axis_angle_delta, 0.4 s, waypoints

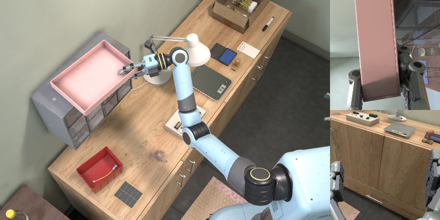R 472 -355 151, 35 93 -7, 93 -34 17, 104. L 528 645 569, -8 98 -17, 4 -16 -99, 2. Camera -282 667 1720, 47 -12 -87, -17 -98 4

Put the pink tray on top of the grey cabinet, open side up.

right position: -0.1 0.0 0.0; rotation: 0.37 -0.71 0.60 0.1
left position: 2.9 2.0 -0.8; rotation: -0.09 0.51 -0.85 3.5; gripper: 0.0
